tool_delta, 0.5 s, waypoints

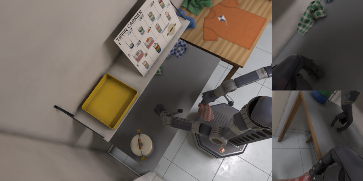R 318 1446 411, 0 100 1, -96 0 -28, 0, tips 15 40 125, 25 48 125, 7 52 126, -10 43 56, -22 42 51. L 2 1469 362, 0 100 0, 44 0 -90, 33, tips 15 -23 124, 24 -70 125, 6 -71 125, -10 -40 66, -22 -39 60. Base. Camera 1484, -12 93 34, 99 13 0

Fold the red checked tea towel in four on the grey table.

R500500500500500500501t503526489i495489496m498488494r500500500l500500500 L500500501500500500499t499499500i499500500m500500500r500499500l500500499 B500500500
